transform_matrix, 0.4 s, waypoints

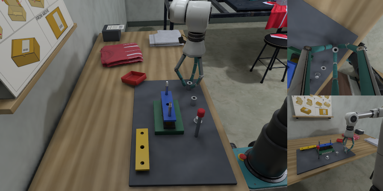R 393 -176 44, 0 0 -100, -100 9 0, 22, tips 0 -19 199, 15 8 199, -15 8 199. Camera 625 473 542, -4 -77 -64, -100 8 -4
matrix: -0.088 -0.996 0.001 0.393 -0.996 0.088 0.005 -0.176 -0.005 -0.001 -1.000 0.044; gripper: 0.022; thumb: 0.000 -0.019 0.199; index: 0.015 0.008 0.199; middle: -0.015 0.008 0.199

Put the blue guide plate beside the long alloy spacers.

matrix: -0.088 -0.996 -0.001 0.414 -0.996 0.088 0.004 -0.147 -0.004 0.001 -1.000 0.140; gripper: 0.069; thumb: 0.000 -0.042 0.199; index: 0.035 0.021 0.199; middle: -0.036 0.021 0.199
